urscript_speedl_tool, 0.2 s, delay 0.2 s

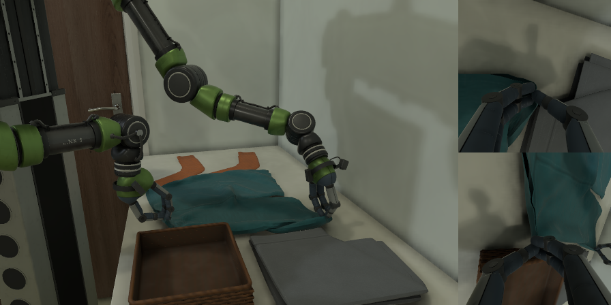R -176 392 778, 48 84 24, 71 -54 45, 0, tips 0 -2 140, 12 3 143, -12 6 144. L 248 414 816, 19 98 -5, 31 -10 -95, 0, tips 0 4 141, 12 -8 144, -12 -8 144. Base. Camera 469, -1 28 96, 100 3 0

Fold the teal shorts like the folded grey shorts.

speedl(in_tool([-0.027, 0.012, -0.049, -0.01, 0.12, -0.29]), a=5) # right
rq_move(255) # right
set_thumb([0.000, 0.000, 0.000]) # right
set_index([0.000, 0.000, 0.000]) # right
set_middle([0.000, 0.000, 0.000]) # right
speedl(in_tool([0.024, 0.064, -0.027, -0.13, 0.13, -0.19]), a=5) # left
rq_move(255) # left
set_thumb([0.000, 0.000, 0.000]) # left
set_index([0.000, 0.000, 0.000]) # left
set_middle([0.000, 0.000, 0.000]) # left
set_base([0.000, 0.000, 0.00])
